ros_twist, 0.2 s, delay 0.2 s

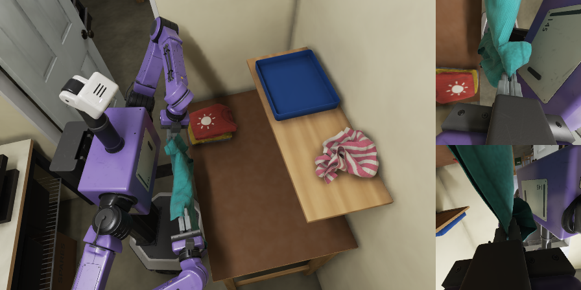R 285 -197 283, -25 97 -5, -97 -25 0, 7. L 220 78 338, -33 -9 -94, -91 -23 34, 5. Base. Camera 490 -502 1223, -9 52 -85, 100 4 -8

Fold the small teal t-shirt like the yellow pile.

right_twist: {linear: {x: 0.000, y: 0.000, z: 0.000}, angular: {x: 0.00, y: 0.00, z: 0.00}}
right_gripper: {position: 0.007}
left_twist: {linear: {x: 0.000, y: 0.000, z: 0.000}, angular: {x: 0.00, y: 0.00, z: 0.00}}
left_gripper: {position: 0.006}
cmd_vel: {linear: {x: 0.000, y: 0.000}, angular: {z: 0.00}}
